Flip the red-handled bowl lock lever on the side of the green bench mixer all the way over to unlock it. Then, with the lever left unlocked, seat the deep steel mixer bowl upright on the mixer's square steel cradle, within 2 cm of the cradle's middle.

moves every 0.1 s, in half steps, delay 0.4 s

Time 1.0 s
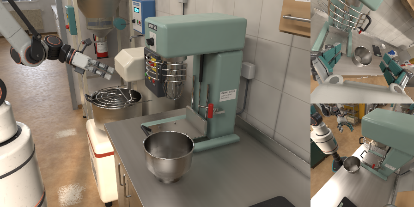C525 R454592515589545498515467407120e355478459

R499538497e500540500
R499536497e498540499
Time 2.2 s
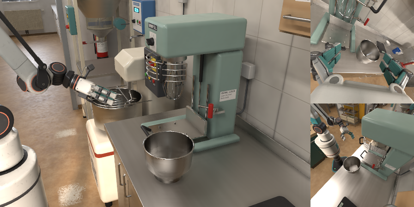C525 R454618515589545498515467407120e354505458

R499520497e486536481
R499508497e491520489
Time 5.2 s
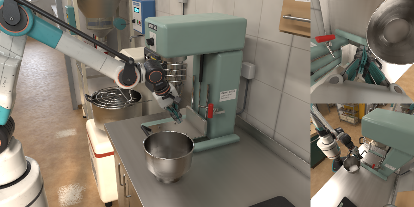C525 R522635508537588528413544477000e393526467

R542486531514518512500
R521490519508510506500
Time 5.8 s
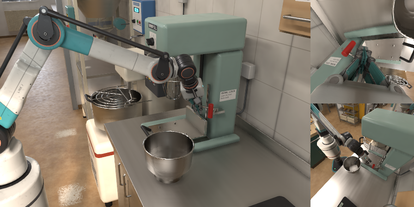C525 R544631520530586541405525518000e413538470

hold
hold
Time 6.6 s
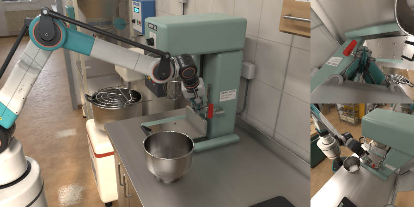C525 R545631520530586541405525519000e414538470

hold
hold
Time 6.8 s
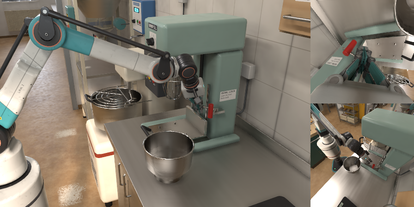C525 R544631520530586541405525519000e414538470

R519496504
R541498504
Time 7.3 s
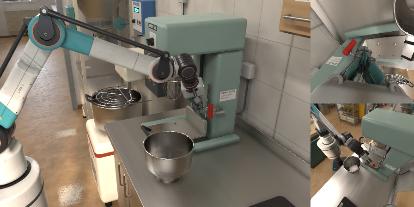C525 R545630520530586541405525519000e413538470

R565494494501500496500
R563498504
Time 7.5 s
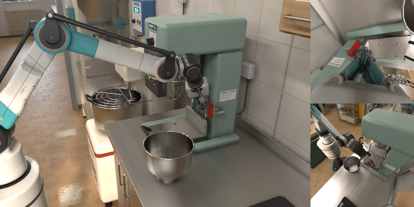C525 R551631521530586541405524519000e417541471

R553498515
R542498517
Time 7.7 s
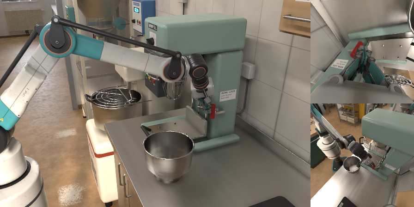C525 R555631519529586541405524518000e421544471

R532498517
R519498511
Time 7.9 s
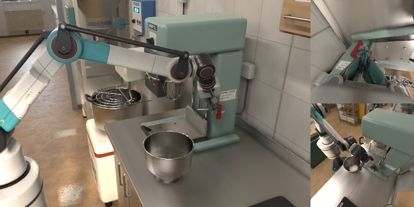C525 R562630518529586541405524518000e426549471

R509498504
R498496496
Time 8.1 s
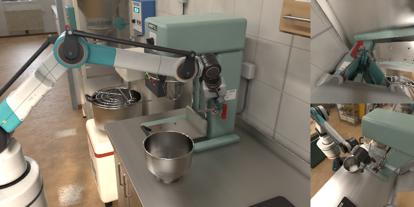C525 R567630519529586541405524518000e430553472

R483494486
R471492478
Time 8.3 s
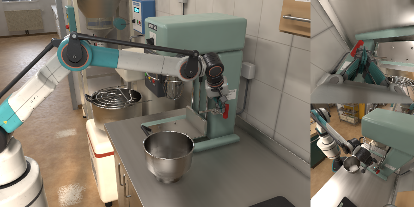C525 R568630520529586541405524518000e432556473

R466490479
R476490489
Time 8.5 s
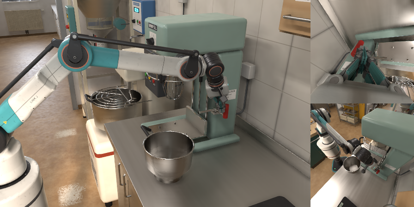C525 R568630520530586541405524518000e433556473

hold
hold
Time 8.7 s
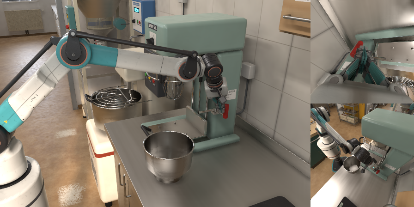C525 R567631519530586541405525518000e431554472

hold
hold
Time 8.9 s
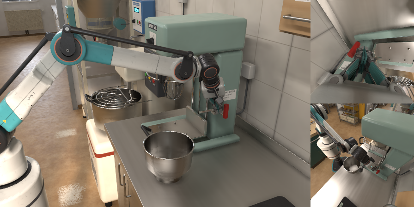C525 R564630517531586541405525519000e428550471

R476498481503512502540
R459504464505526503540
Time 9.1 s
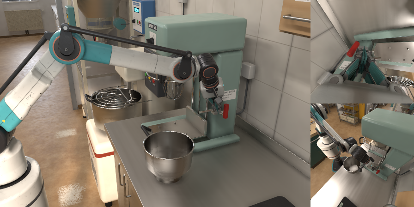C525 R564630517531586541405526518000e427550471

R439506448507538505540
R427508440507546505540
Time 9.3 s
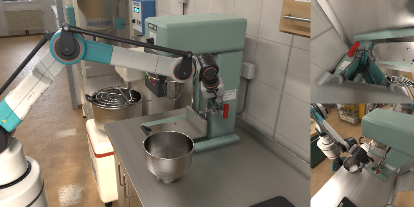C525 R564630517531586541405525518000e427550471

R423510435508550503537
R423510435512552501500
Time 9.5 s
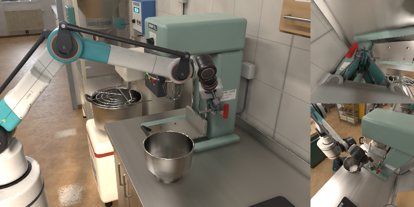C525 R561630514533585540406524525000e425548470

R424510433513552499500
R424512433513550499500
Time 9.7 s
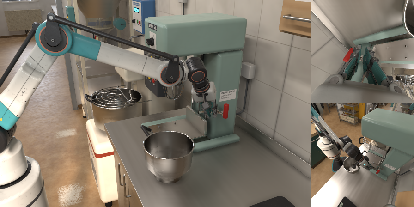C525 R554631508537585537411522540025e419542468

R426512435513550495500
R425510436515550493500
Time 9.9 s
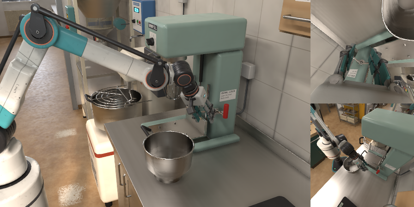C525 R546633501544584532421519558050e410536466

R425508436517548490500
R428510436518546488500
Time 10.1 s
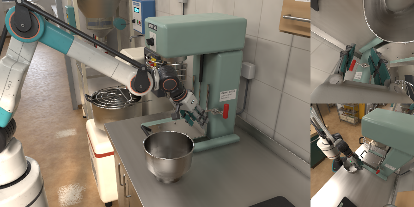C525 R537634494551582527434517573050e402531464

R429510437519546486500
R433510439520544485500
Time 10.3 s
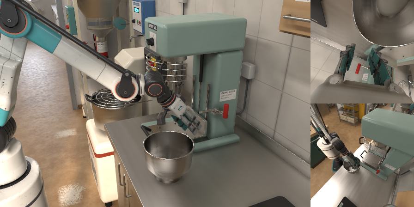C525 R529636487558579522450514585050e395527463

R440508446517536485500
R450506456516530487500
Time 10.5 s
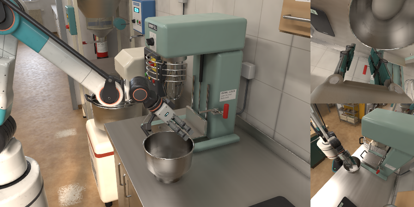C525 R521637480565575516467509594050e387524461

R464502468512522489500
R476500479507512493500
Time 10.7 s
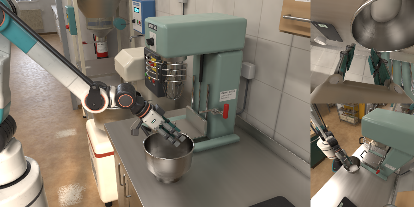C525 R513639473571570510484503599050e382522460

R486500488502506497500
hold
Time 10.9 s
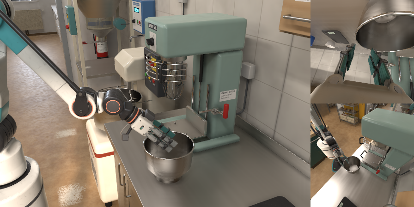C525 R507640468576565505497497600050e378521459

hold
hold
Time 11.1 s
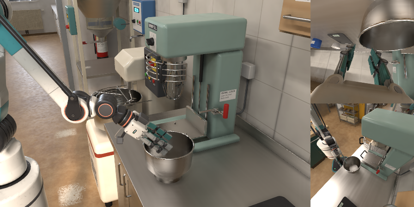C525 R504640465579562502504492600050e377521459

hold
hold
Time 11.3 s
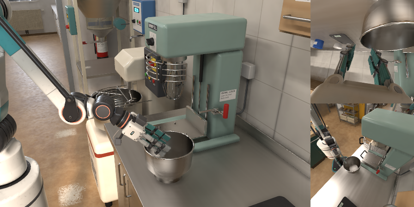C525 R503641464579561501505491599050e376521459

R498498499
R499498497
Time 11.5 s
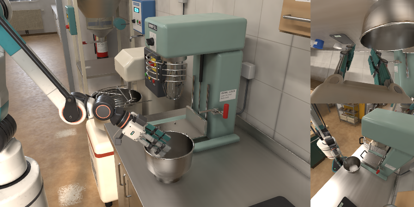C525 R503641464579561501505492600050e376521459

hold
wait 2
R504516498
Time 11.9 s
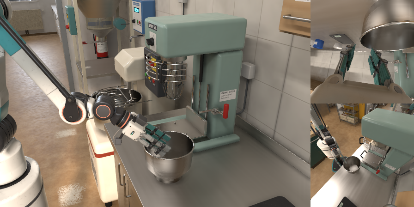C525 R503641464579561501505492600050e377521459

R509538497
R517550497
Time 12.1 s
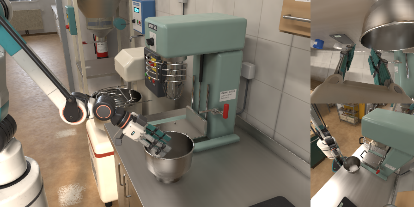C525 R504641464579561501505492600050e377521459

R517554497502502501500
R515546496
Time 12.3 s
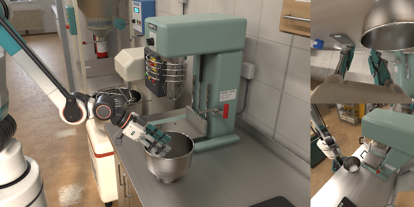C525 R504641464579561501505492600050e377521459

R509536497
R505530496
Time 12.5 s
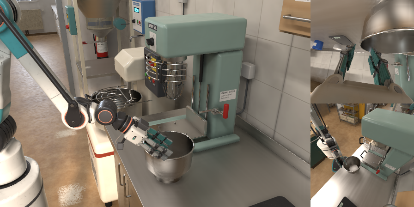C525 R505647463579561501505492600050e383523459

R507526497
R504514498
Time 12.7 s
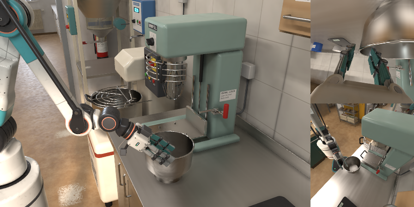C525 R508653463579561501506491599050e392526460

hold
hold
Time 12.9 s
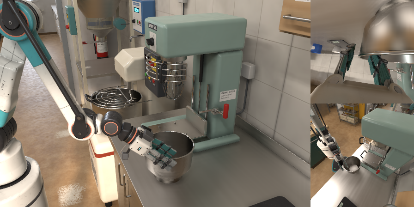C525 R509657463579561501506491599050e398528460

hold
R498498499500500500460
